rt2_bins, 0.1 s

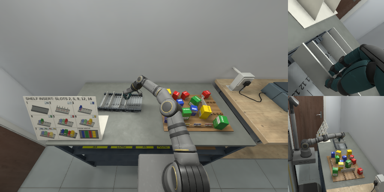R 580 298 76, 1 13 -99, -1 99 13, 0, tips 13 33 104, 19 45 105, 2 43 104. Base. Head 0 46. Camera 21 159 682, 70 0 -72, 0 -100 0

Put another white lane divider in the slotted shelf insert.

0 128 128 126 128 127 129 254 128 128 128 128 128 128 128 128 128 128 128 128 128 128
